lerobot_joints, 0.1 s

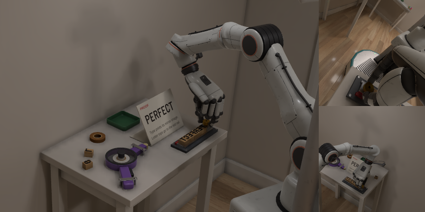R joints -5 42 74 -53 122 121, 596 -15 51, 0 1 -100, -92 -38 0, 10, tips 21 43 177, 23 86 178, 10 64 99, -14 59 88, -31 57 80. Torso joints 418. Camera -776 1041 993, 76 -47 -46, -50 -87 6
{"j1.pos": -4.6, "j2.pos": 42.5, "j3.pos": 74.3, "j4.pos": -52.5, "j5.pos": 122.2, "j6.pos": 121.5, "grip.pos": 7, "thumb_x.pos": 20.7, "thumb_y.pos": 43.4, "thumb_z.pos": 176.5, "index_x.pos": 22.9, "index_y.pos": 85.9, "index_z.pos": 177.7, "middle_x.pos": 9.5, "middle_y.pos": 63.9, "middle_z.pos": 98.7, "ring_x.pos": -14.3, "ring_y.pos": 59.1, "ring_z.pos": 88.0, "little_x.pos": -30.7, "little_y.pos": 57.2, "little_z.pos": 79.8, "t1.pos": 418.3}

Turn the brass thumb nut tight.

{"j1.pos": -4.6, "j2.pos": 42.4, "j3.pos": 74.2, "j4.pos": -52.5, "j5.pos": 122.2, "j6.pos": 121.5, "grip.pos": 7, "thumb_x.pos": 21.6, "thumb_y.pos": 40.9, "thumb_z.pos": 176.5, "index_x.pos": 22.7, "index_y.pos": 89.3, "index_z.pos": 177.7, "middle_x.pos": 9.5, "middle_y.pos": 63.9, "middle_z.pos": 98.0, "ring_x.pos": -14.4, "ring_y.pos": 59.1, "ring_z.pos": 87.7, "little_x.pos": -30.2, "little_y.pos": 57.2, "little_z.pos": 79.9, "t1.pos": 418.3}
